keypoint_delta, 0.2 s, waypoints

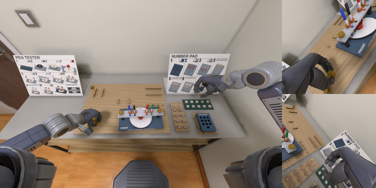R 293 415 332, 0 100 0, -38 0 93, 18, tips 15 30 124, 24 64 125, 6 63 126, -10 41 66, -22 39 59. L -255 590 256, 0 100 0, -34 0 -94, 15, tips 15 -31 124, 24 -61 125, 6 -62 125, -10 -40 59, -21 -40 53. Base. Head 0 52. Camera 676, 0 79 62, 100 0 0

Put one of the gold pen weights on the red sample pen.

R500500500499499505502499496t500500500i500500500m500499500r500500499l500500499 L579437517505500513496500486t501491498i499504498m500505498r500500499l500499499 B500500500
